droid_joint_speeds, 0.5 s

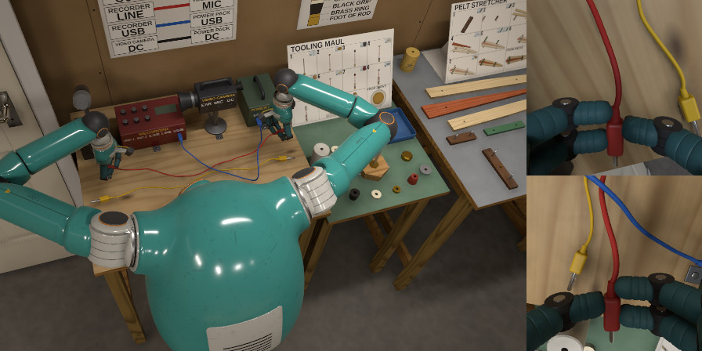R joints 58 78 -36 118 88 -98 38, 403 -307 93, 0 0 -100, 97 26 0, 6, tips 0 -14 129, 12 9 130, -12 10 130. L joints 75 72 -60 121 83 -84 40, 424 221 66, 10 -4 -99, -89 44 -10, 6, tips 0 13 129, 12 -9 130, -12 -11 130. Torso joints 463. Base. Camera -506 159 1300, 52 -25 -82, -32 -94 8

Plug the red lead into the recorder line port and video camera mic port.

[0.29, -0.13, -0.10, 0.00, 0.10, -0.13, -0.48, 1.00, 0.000, 0.000, 0.000, 0.000, 0.000, 0.000, 0.000, 0.000, 0.000, 0.07, -0.23, -0.01, 0.03, -0.09, 0.06, -0.39, 1.00, 0.000, 0.000, 0.000, 0.000, 0.000, 0.000, 0.000, 0.000, 0.000, -0.001, 0.000, 0.000, 0.000]
